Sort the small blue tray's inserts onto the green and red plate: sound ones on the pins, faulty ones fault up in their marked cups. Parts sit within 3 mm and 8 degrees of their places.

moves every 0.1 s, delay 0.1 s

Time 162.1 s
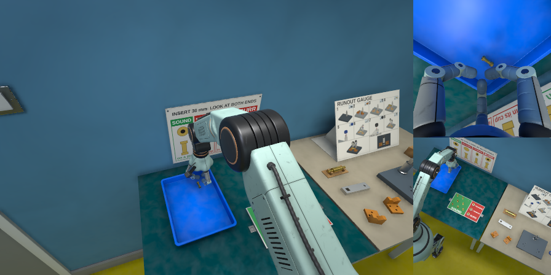C540 R497672390500600500455500589015t500482631i512507631m488507631e522562321

hold
R500500500t500499502
Rt500500501m498501501
R499502500
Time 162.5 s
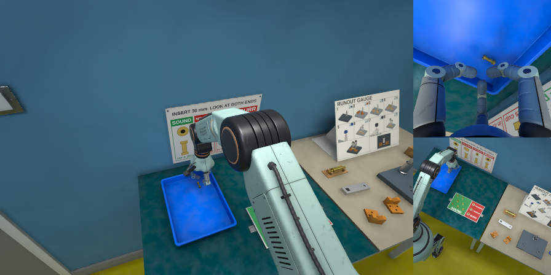C540 R497673390500600500464500593019t500482632i515508632m485508632e522563321

R498509499499500499500
R496516497498500499500
R494519496498500499500
R494519496
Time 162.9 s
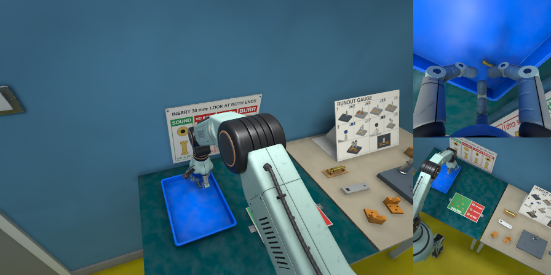C540 R496678389501600498464502593020t500482633i516509632m485509632e521566322

R495517497499500500500
R496513498t500505500i496498500m504498500
R498509499
R499506499t500505500i496498500m504498500
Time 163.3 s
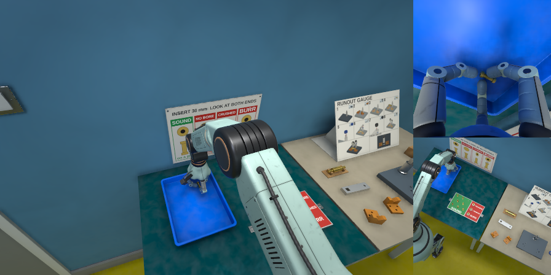C540 R494684388501600497464504593016t500484633i514508633m486508632e519571324

R500503500t500504500i496498500m504498500
Rt500504500i496498500m504498500
Rt500504500i498499500m501499500
Rt500501499i498499499m502499499
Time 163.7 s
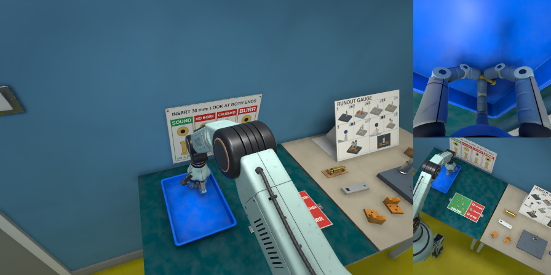C540 R494685388501600497464503593008t500489633i511506633m490506633e519571324

Rt500503497i495497496m505497496
Rt500505495i492495493m508495493
R501500500m508495494
R501495499i492496495
R502489499500499499500i493497496m507496496
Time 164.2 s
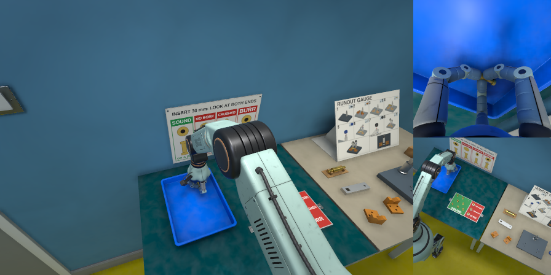C540 R494685388501600497464503593005t500490632i510505631m491505631e519571324

R506484498500497496500m507497496
R511480497499494493500
R518479495498491491500
R526481493497488489500
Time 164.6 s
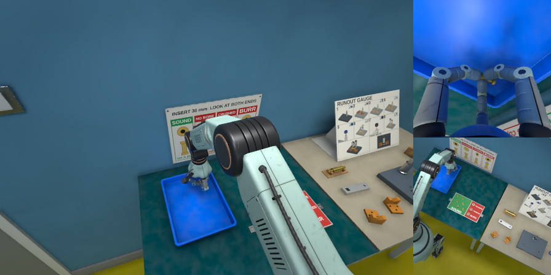C540 R497679387507600497460506591005t500490631i509505631m491505631e520567322

R534482491496486486500
R539484489495485484500
R544486487493484482500
R547489486492483481500
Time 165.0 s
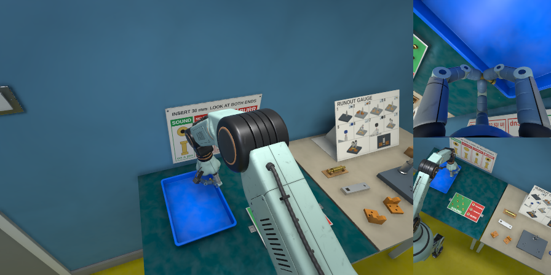C540 R514670382530595494443522579005t500490631i509505631m491505631e522560319

R550492486491483481500
R550494486490484482500
R551496485488484482500
R550498486487485482500
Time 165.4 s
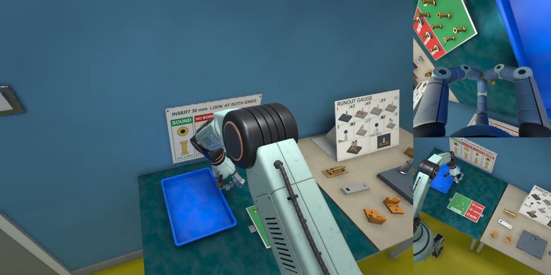C540 R533667377552585493435545562005t500490631i509505631m491505631e524558318

R550501486486486481500
R550503486485487481500
R548505486485488482500
R545507487485489483500
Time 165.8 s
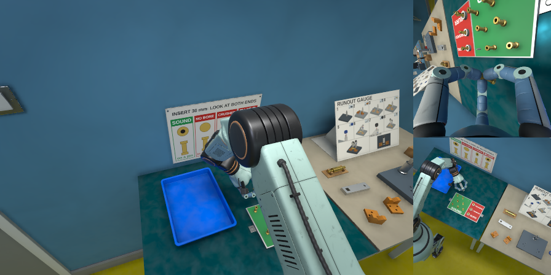C540 R556666371574566491441572536005t500490631i509505631m491505631e526560321

R539509489486491484500
R530510492487493486500
R521512494490495490500
R514512496493497493500
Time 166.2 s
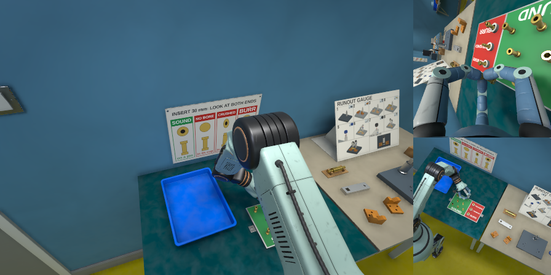C540 R573669366588546490455589511005t500490631i509505631m491505631e529567326

R507508497497498496500
hold
hold
hold
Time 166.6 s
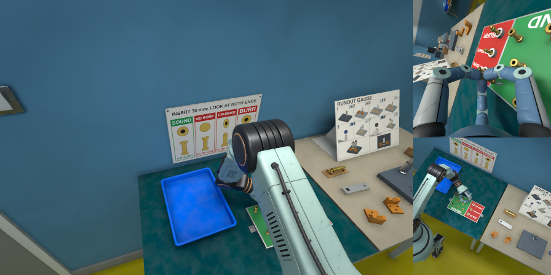C540 R577672365592539490461592504005t500490631i509506631m491505631e529572328

R499501503
R499503504i494495496m506495496
R500503503
R500503501
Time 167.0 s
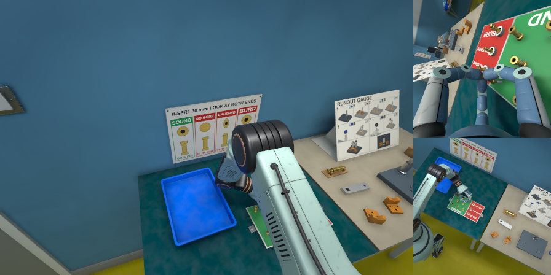C540 R577673366592539490461592504005t500490632i510505631m491505631e529573328

R500503500
R500504500
R500504500
R500503500
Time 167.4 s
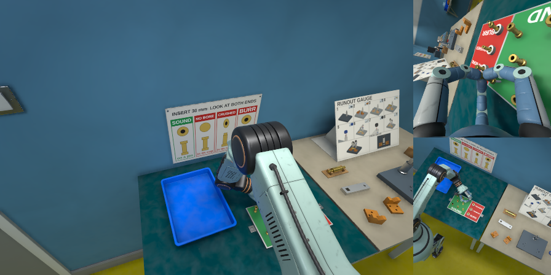C540 R577674366592539490461592504005t500490632i510505631m491505631e529574329

R500502500
hold
hold
hold
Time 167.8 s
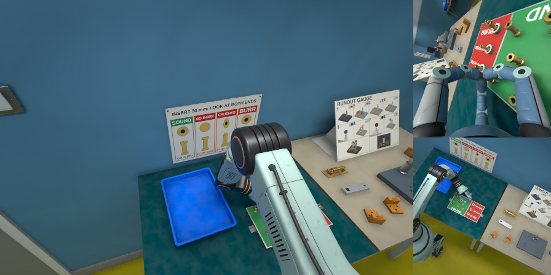C540 R577675366592539490461592505005t500489632i510504631m491505631e529575329

R497500500
R495500500
R494501501500501502500
R494502501500501505500
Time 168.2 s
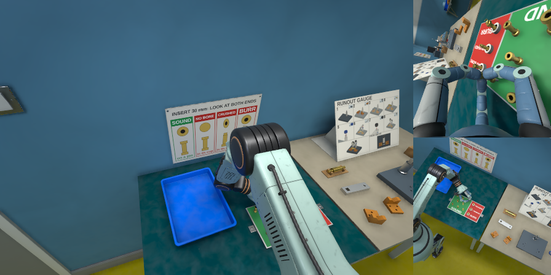C540 R575675366591539490461592504006t500489632i510505632m491505632e528575329

R496502500501500511500
R499503500502500518500i492496493m507497494
R501504499503500523500
R501503500503500523500
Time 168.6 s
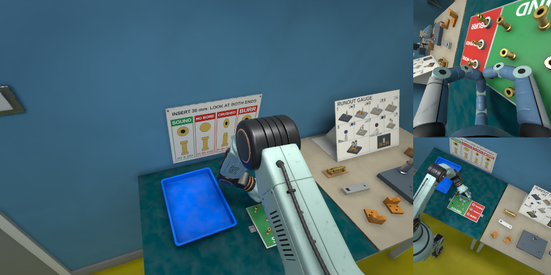C540 R574677366579561492440580507006t500490630i511503632m490504632e533565326

R501502500501500515500t500504499i490498494
hold
R500503500
hold
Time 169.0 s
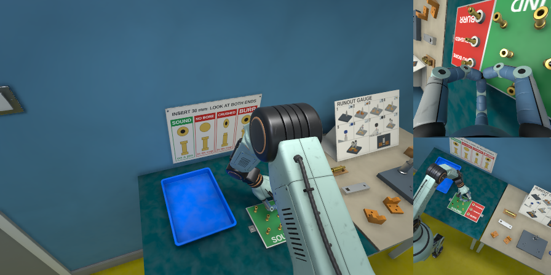C540 R574677366571570492430571508006t500490630i511504632m490504632e536560323

Rt500503500i493498496m506498496
Rt500501500i498499499m502499499
Rt500499500i501500500m499501500
Rt500497500i503502500m497502500
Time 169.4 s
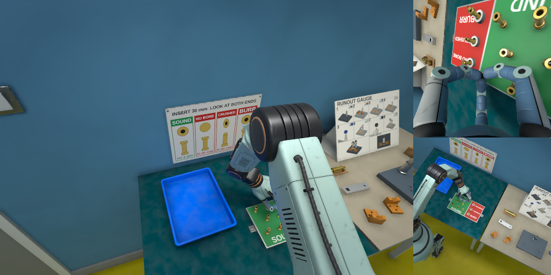C540 R574677366570571492430571508006t500489630i511504632m490504632e536560323

R501503500t500495500i504503500m495503500
Rm496502500
hold
Rt500499501i502501500m498501500
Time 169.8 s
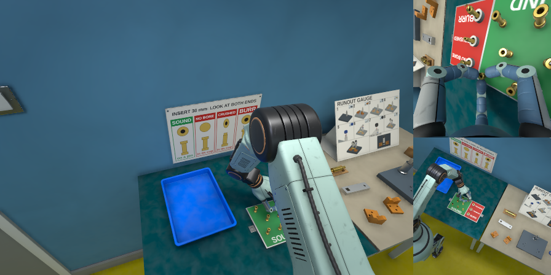C540 R574678366570571492430571507015t500485630i515506632m486507632e536560323

Rt500499501i501502500m499502500
Rt500499502m499502501
Rt500499501
Rt500499501
hold
R500499500
R499494500
R499487500
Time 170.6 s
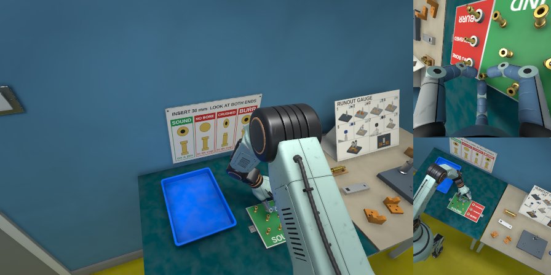C540 R574677366570570492430571507019t500483632i516508632m484509633e536560324

R499481497501500503500
R499476494501501505500
R499468493501501507500
R500461494500500508500
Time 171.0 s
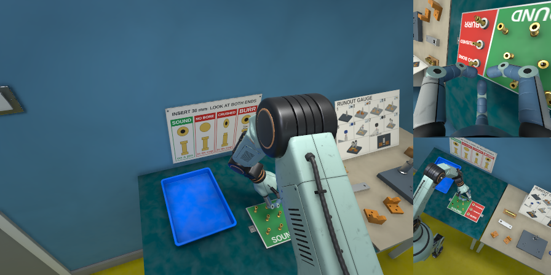C540 R573668364567574493426567509020t500483632i516508632m484509633e537553319

R500459494500500507500
R499461494501500507500
R499466495501500506500
R500471495500501505500
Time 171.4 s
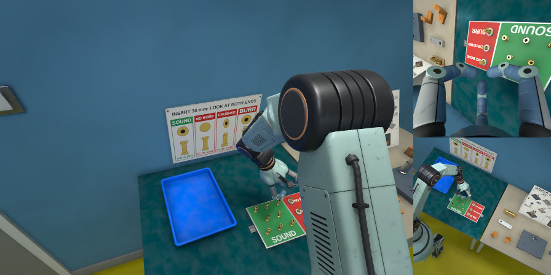C540 R573649362557582495419558509020t500483632i516508632m484509633e542536304

R500478496500501505500
R500484496500500505500
R500492497
R500497499
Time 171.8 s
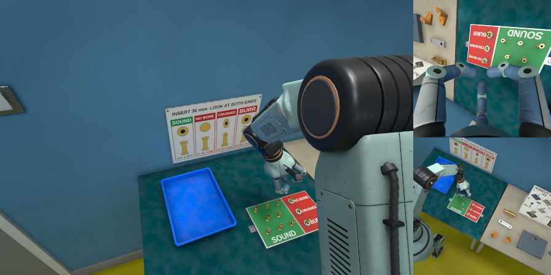C540 R573642360552585495415552510020t500483632i516508632m484509633e543531298

hold
hold
hold
hold
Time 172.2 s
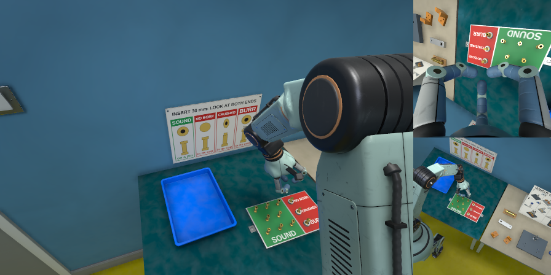C540 R573642360552585494415553509020t500483632i516508632m484509633e544531298

hold
hold
hold
hold
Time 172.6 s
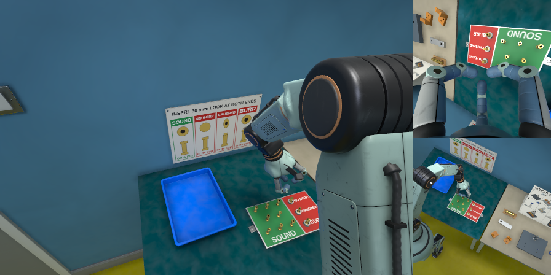C540 R573642360552585494415553509020t500483632i516508632m484509633e544531298

hold
hold
hold
hold
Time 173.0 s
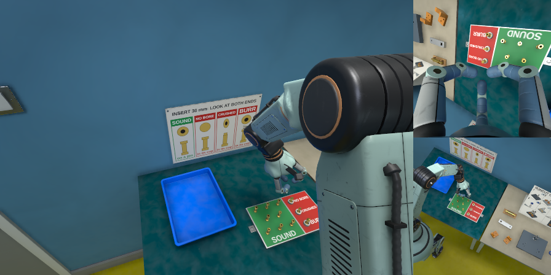C540 R573642360552585494415553509020t500483632i516508632m484509633e544531298

done
